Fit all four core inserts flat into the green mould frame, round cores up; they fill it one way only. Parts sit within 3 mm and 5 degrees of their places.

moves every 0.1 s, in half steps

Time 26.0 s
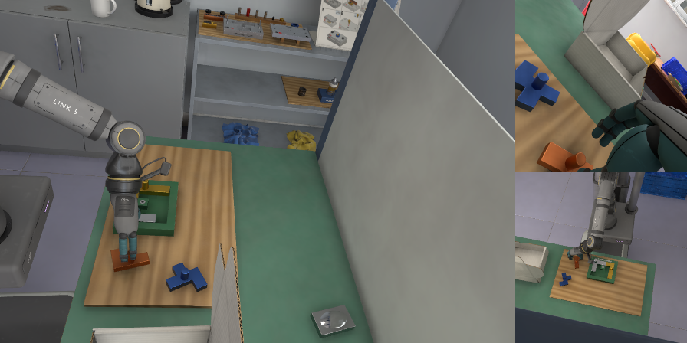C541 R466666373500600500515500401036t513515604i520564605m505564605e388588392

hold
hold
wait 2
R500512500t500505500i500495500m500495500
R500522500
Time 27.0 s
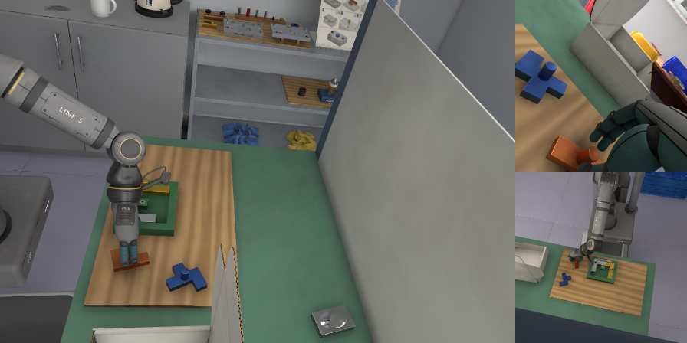C541 R466672373500600500515500401024t513520604i520557605m505557605e390589393

R500514500t500503500i500495500m500495500
Rt500503500i500495500m500495500
Rt500504500i500494500m500495500
Rt500504500i500494500m500494500
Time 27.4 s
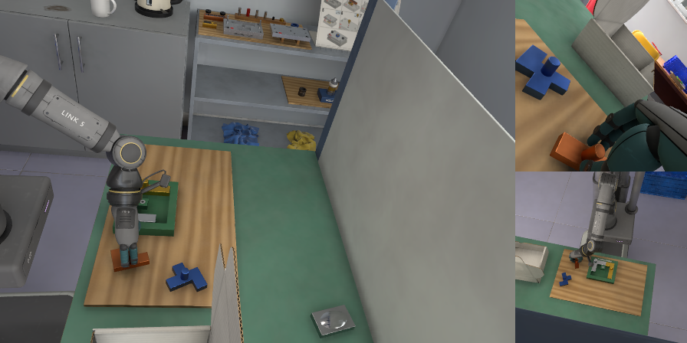C541 R466675373500600500515500401015t513524604i520551606m505551606e391589393

Rt500504501i500494500m500494500
Rt500504500i500499499m500499499
R502500501t500502499i499497498m500498498
Rt500507497i498495498m500496497
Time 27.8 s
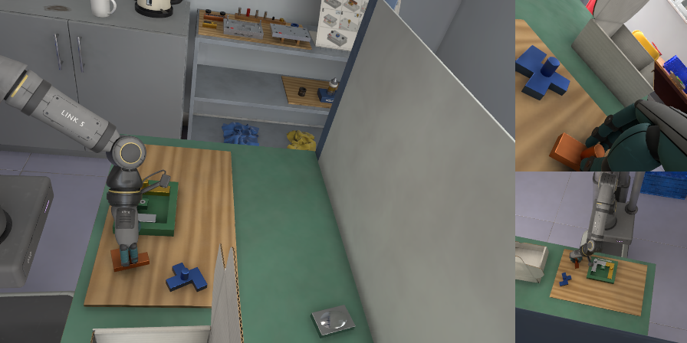C541 R466675373500600500515500401010t513526605i521548606m505549606e391589393

Rt501510496i498493498m499493497
Rt501511496
Rt501510497
R500498500
R500488500
R500474500
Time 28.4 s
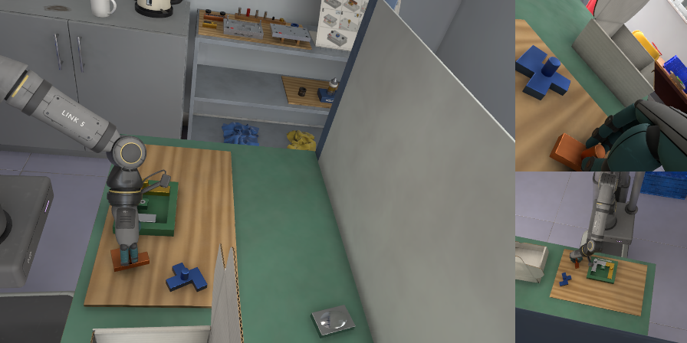C541 R466674373500600500515500401008t513527604i520547606m505547605e391589393

R503452499
R502436501500496500500
R502426510500480500500
R502430520500462500500
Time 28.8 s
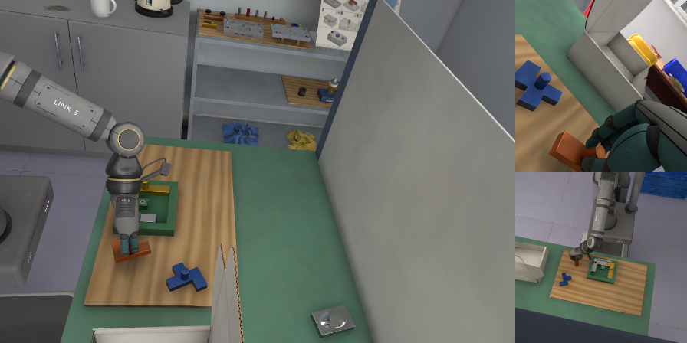C541 R466665373500600500518500402008t513527604i520547606m505547605e386588392

R502452531501442498500
R502476536501432498500
R502492540503426499500
R504496541503424499500
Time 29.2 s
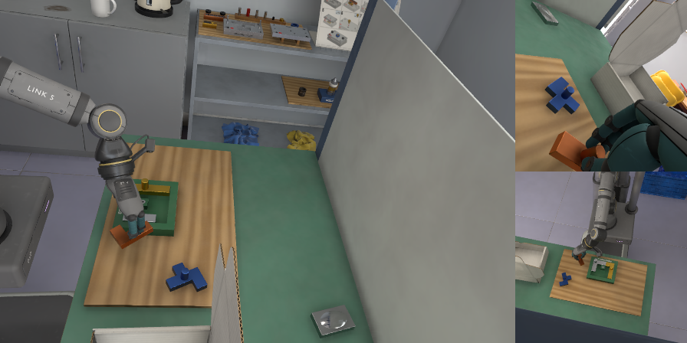C541 R466659379501600501553500415008t513527604i520547606m505547605e376587389

R504498541503424499500
R504498541503424499500
R504498541503424499500
R504498541503424499500
